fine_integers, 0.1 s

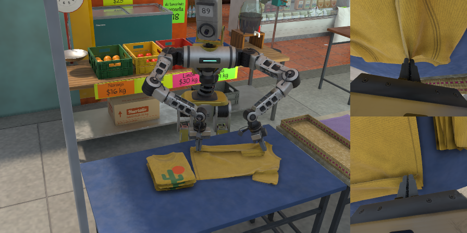R 391 -63 41, -1 0 -100, 9 -100 0, 3. L 405 289 54, 13 45 -89, -95 32 2, 3. Base. Camera 1948 -224 1091, -88 2 -48, 1 100 2
39111,-6261,4093,-31362,-1374,216,292,40507,28922,5361,-15918,22211,4183,260,0,0,0

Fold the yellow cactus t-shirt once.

39337,-6175,3482,-31403,-1385,-4,0,40942,28958,4258,-15900,22127,4055,260,17,1,1
